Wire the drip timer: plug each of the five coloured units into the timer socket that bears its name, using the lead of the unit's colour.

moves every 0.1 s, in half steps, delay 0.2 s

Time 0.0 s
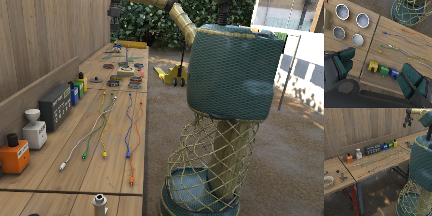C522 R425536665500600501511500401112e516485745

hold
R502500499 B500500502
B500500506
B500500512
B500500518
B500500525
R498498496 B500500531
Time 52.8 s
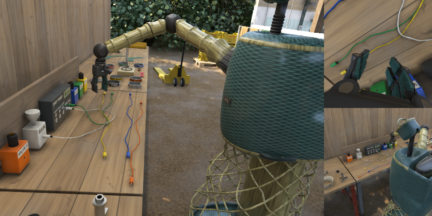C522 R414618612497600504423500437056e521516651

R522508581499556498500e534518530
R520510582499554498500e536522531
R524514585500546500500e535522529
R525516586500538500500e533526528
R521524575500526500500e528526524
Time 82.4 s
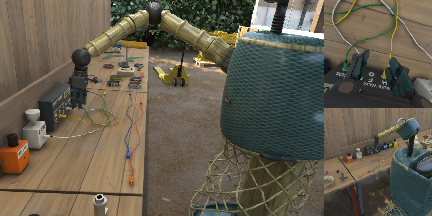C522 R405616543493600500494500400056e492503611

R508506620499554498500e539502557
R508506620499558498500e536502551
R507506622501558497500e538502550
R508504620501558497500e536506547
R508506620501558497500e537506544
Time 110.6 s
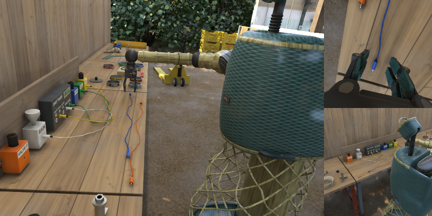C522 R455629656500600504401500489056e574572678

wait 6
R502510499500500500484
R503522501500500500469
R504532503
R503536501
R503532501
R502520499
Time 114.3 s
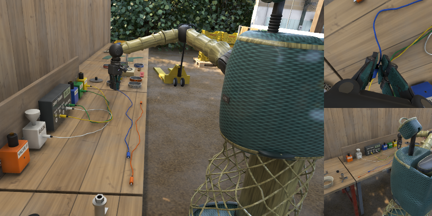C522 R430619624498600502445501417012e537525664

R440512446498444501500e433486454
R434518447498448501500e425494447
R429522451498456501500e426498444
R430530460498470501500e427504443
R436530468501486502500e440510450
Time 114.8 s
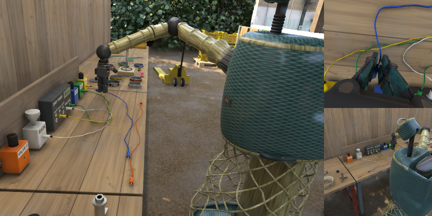C522 R415620608498600501489501401012e521520652

R452522478e456512462
R469518489e472512476
R483512498499500503500e485508488
R490508503
R496504500
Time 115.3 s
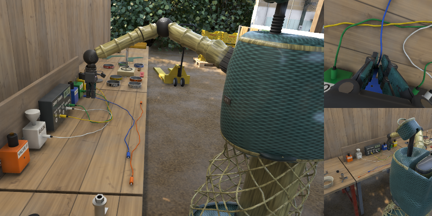C522 R400628600498600500504501400012e505522639

R499498498500500500500
hold
hold
hold
hold
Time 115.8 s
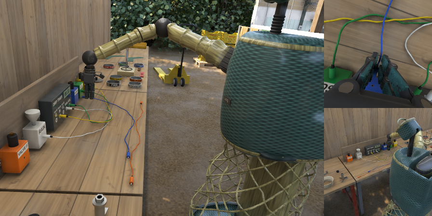C522 R399628600497600500504500400012e505523639

hold
hold
R502496499
hold
hold
hold
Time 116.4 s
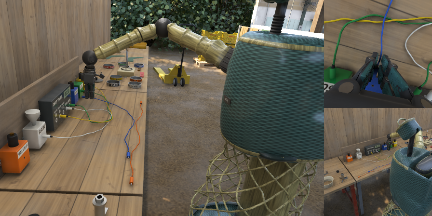C522 R399628600498600500504500400012e505523639

R491498496
R483498493500498500500
R480498492
R483500493
R487498496501500502500
R489496497
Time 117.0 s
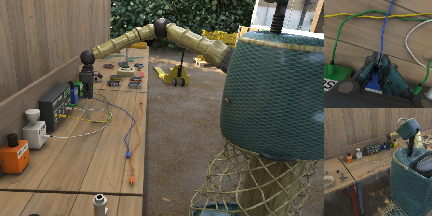C522 R396628599498600500505500400012e503523636

R489496497
R490498498
R491500500
R489498501
R487498500
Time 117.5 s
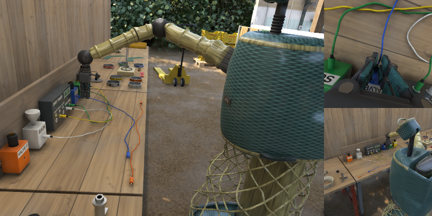C522 R393628598497600500506500400013e500523633

R485498501
R482500500
R482500500
R485498501
R485498501
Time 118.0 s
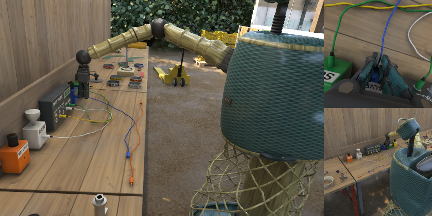C522 R391628598498600500506500400012e498524631

hold
hold
R491498500
R496498502e507502510
R501498502
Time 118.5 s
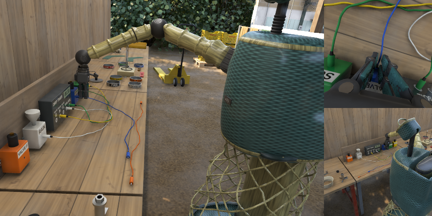C522 R391628598499600500506500400012e498524631

R503496501
R504496498
hold
hold
R502498499
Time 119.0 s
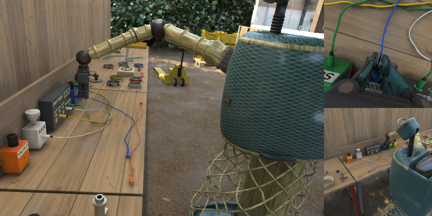C522 R391628598497600500505500400012e499524632

hold
hold
hold
R502498499
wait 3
R502498499500500500513
hold
hold
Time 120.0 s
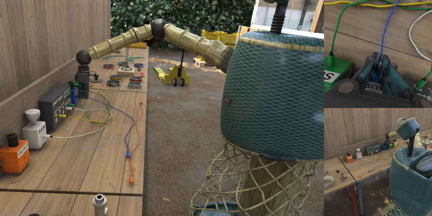C522 R391628598497600500506500400012e499524632

hold
R502496499
R511482499
R525468496500500500503
R542452485
R556444469500498500526
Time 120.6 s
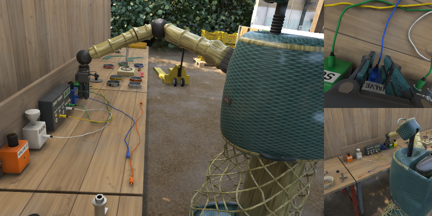C522 R392627598497600500506500400026e500523633

R566452441500492500500e535468524
R569470417500484500516e524478517
R568488401500476500500e510482502
R566498393499468498500e497484490
R565504392499458498500e491490487
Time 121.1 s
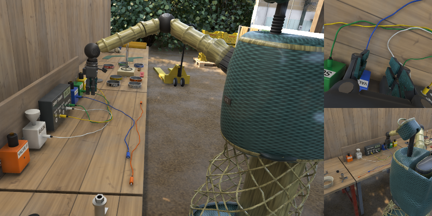C522 R409615584496600500514500401056e510514640

R563504391500452500500e486490482
R564506392500450500500e484488477
R563506391498450501500e480490474
R563504391498450501500e474494468
R564504392497448499500e473492465
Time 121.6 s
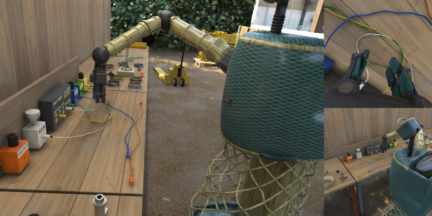C522 R426617555496600499553501415056e506510634

R564506392497448499500e470490459
R564506392497448499500e467490454
R564504392498448501500e465494450
R564504392498450501500e463494442
R564506392497450499500e460494437
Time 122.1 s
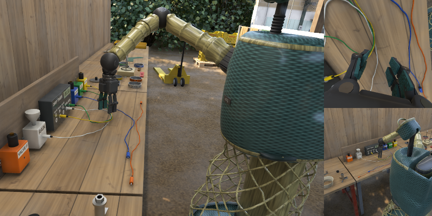C522 R444618526497600496587501450056e497507622

R562506393497450499500e459494431
R562506393497454499500e460494424
R563508395497460499500e461500421
R561510396498468501500e462500414
R558516400500476500500e462502409
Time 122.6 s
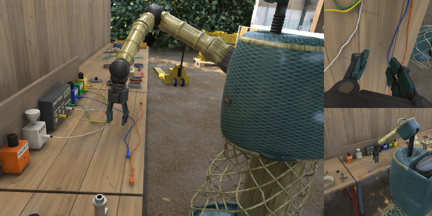C522 R461620497499600494600500493056e487505602

R550524415499486498500
R537528433497492499500
R524530460
R512526480
R505520493e492516493
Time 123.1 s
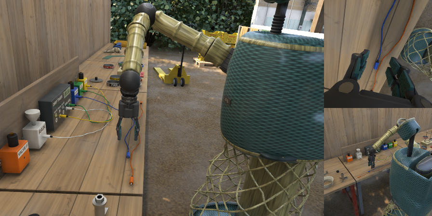C522 R474625475501600494599500510056e480506583

R501512497
hold
R500500500
hold
hold
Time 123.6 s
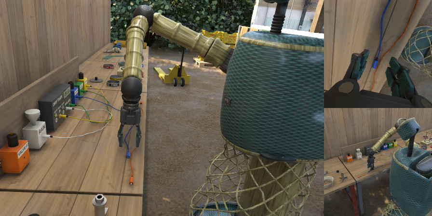C522 R476630472501600493599500510056e478508579

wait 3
R500500500
hold
hold
R496510500504500500478
R493520499507500501466
R493526499510498502500
R494528501510498502500
R496524500e492514484
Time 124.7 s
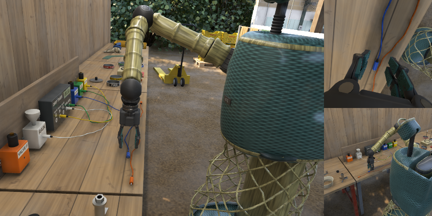C522 R475633472500600497599500510030e477509575

R497520499
R500512500
R502506499
R502504499
R500502500
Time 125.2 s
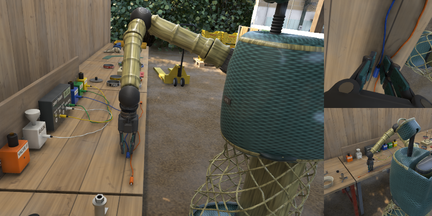C522 R474638472500600500599500511022e475511572

hold
R500498500500500500495
hold
hold
hold
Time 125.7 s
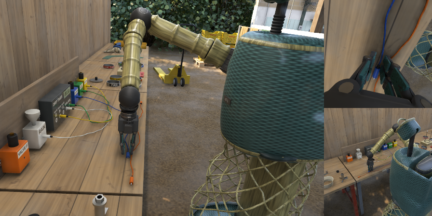C522 R474639472500600500599500511022e475511572

hold
R497500499
R493500499
R490500498
R492500497
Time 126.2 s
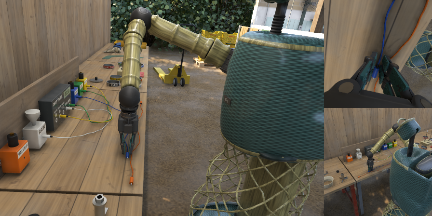C522 R474639472500600500599500511017e475512572

R497502499497500499500
R500502500493500499500
R501504502493500499500
R501504502
R500504500
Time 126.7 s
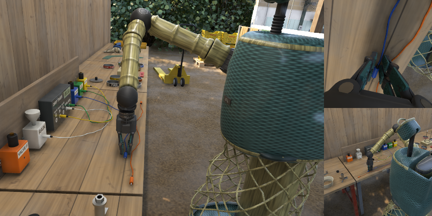C522 R472639472500600497599500511017e475512574

R501504497
R502502499500500500483
hold
R500502500
hold
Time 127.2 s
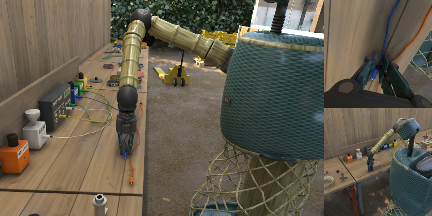C522 R472640472500600496599500511017e475513575

hold
hold
R500488500e502500508
R498470501
R490450507500504500500
R479438516500512500500e518468531
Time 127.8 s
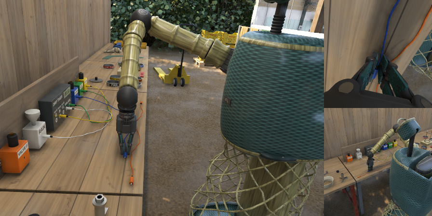C522 R472638472501600496599500511012e476512576

R462438527500524500500e521472541
R449450536500534500500e520478543
R443464541502544499500e518484538
R441476542502552499500e515486533
R441484542500554500500e514488527
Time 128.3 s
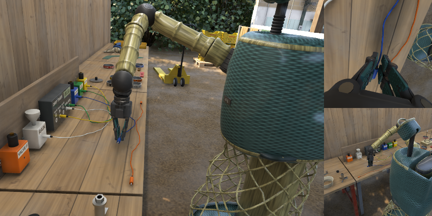C522 R464624478500600496600500494012e480506585

R442492544500554500500e512492523
R440496545501556502500e509496522
R439496543501556502500
R442500544500554500500
R442500544500554500500e506498512
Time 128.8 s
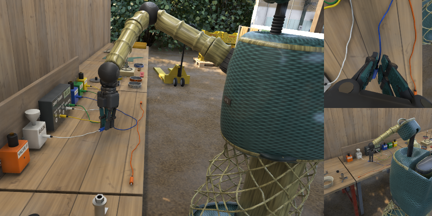C522 R447620490498600496584500446012e484504593

R439502543501554502500e503502510
R439504543501554502500e501502506
R438506541500556500500e500502500
R435508540500554500500e496506497
R429510541501548502500e493512495
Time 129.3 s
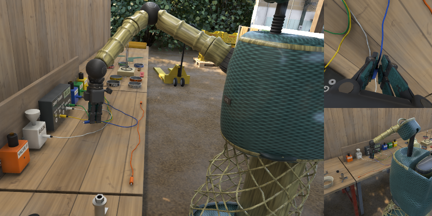C522 R429621503496600498540500408012e485504596

R423516542501540502500e489520492
R427522533500524500500e485528488
R438524523501512502500e482532487
R455524512e486524487
R472518503
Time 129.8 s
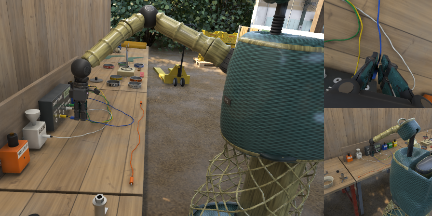C522 R411624513496600499507500400012e482508594

R484510499
R492506497500500500500
R496504497
hold
hold
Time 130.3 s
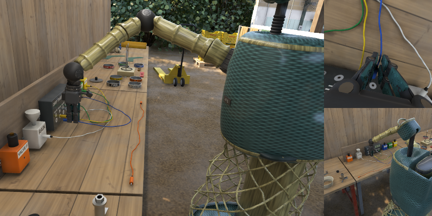C522 R403629515496600500504500400012e479513591

hold
hold
R495498498
R487498496
R483498493501500502500
R484498490
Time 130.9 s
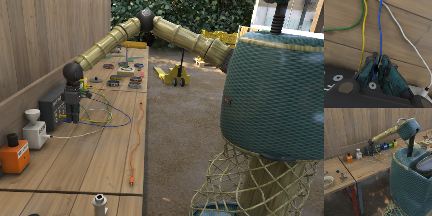C522 R402629514496600500504500400012e479514590

R485496492499498503500
R487498496
R490498498
R490498498
R488498499
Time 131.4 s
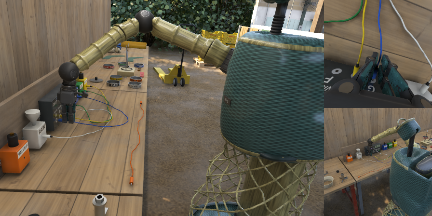C522 R398629513495600500505500400012e478515588

R488500499
R486500498e497508499
R484500499e495512498
R484500499
R484500499
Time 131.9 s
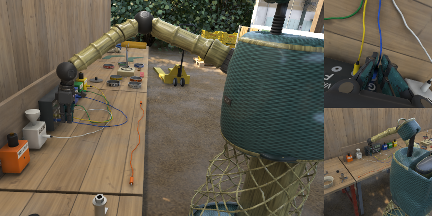C522 R396629513495600500505500400012e477516587

hold
R482500500500500504500
hold
hold
R488500499
R496500500
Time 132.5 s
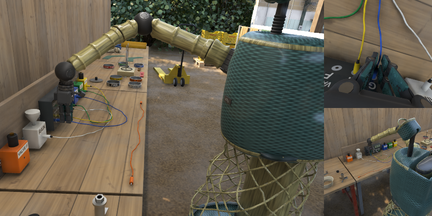C522 R395629513496600500505500400012e477517586

R500500500
R503500501
hold
R504498498
hold
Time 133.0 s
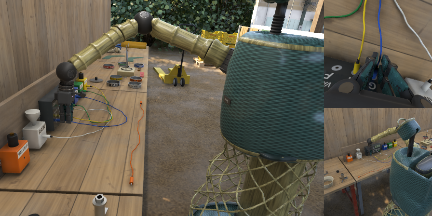C522 R395629513494600500505500400012e477516587

hold
R502498499
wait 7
R502498499500500500513
hold
hold
R500500500
